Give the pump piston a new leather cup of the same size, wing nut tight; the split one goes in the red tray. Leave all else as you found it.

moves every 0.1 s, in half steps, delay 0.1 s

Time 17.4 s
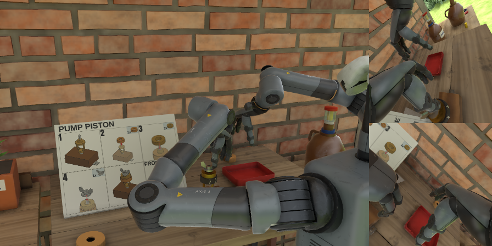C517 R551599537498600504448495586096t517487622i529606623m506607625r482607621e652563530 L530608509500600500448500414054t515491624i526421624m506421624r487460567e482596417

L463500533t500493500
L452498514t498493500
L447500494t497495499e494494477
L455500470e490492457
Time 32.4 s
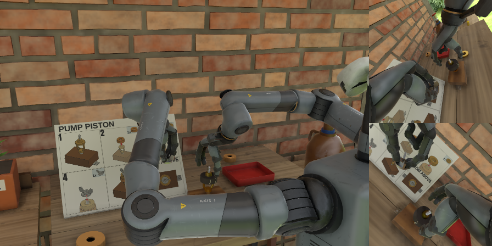C517 R520614504498600504448496586070t516503623i527590625m506590624r487540567e614564522 L486599495503600504449505414012t517467623i525439624m506439623r486457556e482591395

hold
R500500500
R500506500t501506500i500496499m500495500
R501516498i500496499
R501524498t500506500i500495500m500495500
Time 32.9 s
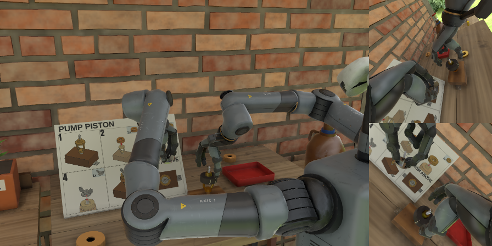C517 R520615504498600504449495586068t516504623i527588625m506589624r487540567e614564522 L486599495503600504449505414012t517467623i525439624m506439623r486457556e482591395

R500528500t500505500i499494500m500495500
R502524501t500505500i499494500m500495500
R502516501t500505500i499495500m500495500
R500508500t500504500i500499500m500495500 Lt500490497m500504499
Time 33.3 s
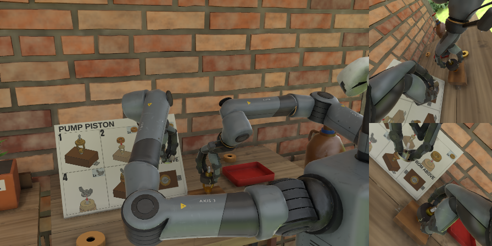C517 R521620504498600504448495586054t517511623i527581624m506582624r487540567e614566523 L486599495503600504449505414012t517467623i525439624m506439623r486457556e482591395

R501504498t500502500m500499500
Rt501508500i500496500m500497500r500500498
Rt501515499i499492500m500494499r500500497
Rt501517498i499491499m500492498r500500497
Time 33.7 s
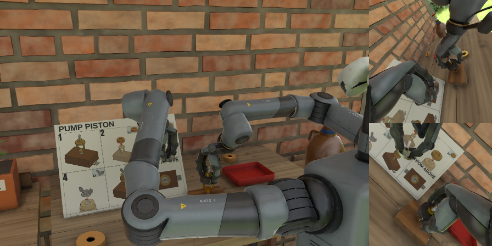C517 R521621504498600504448495586052t517513623i527581624m506581624r487540567e614567523 L486599495503600504449505414012t516467623i525439624m506439624r486457556e482591395

Rt501517497i499490499m500490498r500500497
R500488500r500500497
R500462500i499490499r500500497
R501440498r500500497
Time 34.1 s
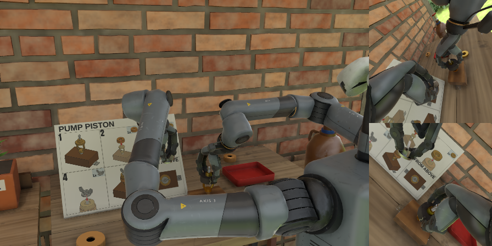C517 R521620504498600504448495586049t517515623i527580624m506580624r487540562e614566523 L486599495503600504449505414012t516467623i525439624m506439624r486457556e482591395

R501430498
R508438506r500501497
R519454522
R535474542
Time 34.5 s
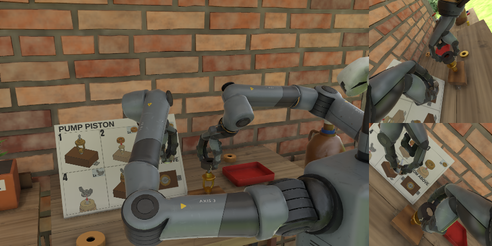C517 R521608504498600504448495586049t517514623i526579625m506580624r487540559e615561522 L486599495503600504449505414012t516467623i525439624m506439624r486457556e482591395

R552492563r500501499
R563508575
R567518580
R565524579
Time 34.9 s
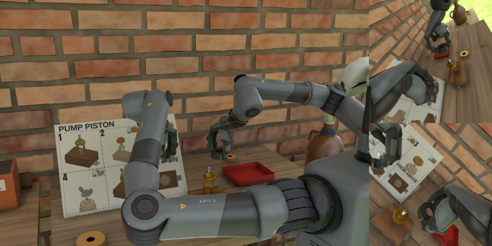C517 R530604515498600504448495586049t517514623i526579625m506580624r487542557e629561527 L486599495503600504449506414012t516467623i525439624m506439624r486457556e482591395

R565528576
R563534575
R561538574
R560542573
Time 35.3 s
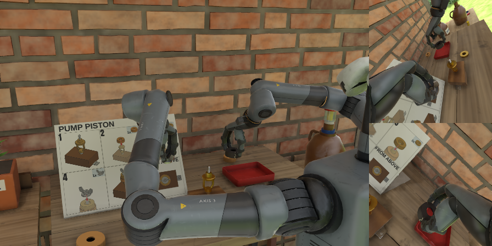C517 R546610534498600504448495585049t517514623i526579625m506580624r487542557e647566531 L486599495503600504449506414012t516467623i525439624m506439624r486457556e482591395

R558548572
R554556567
R550566559
R536568543
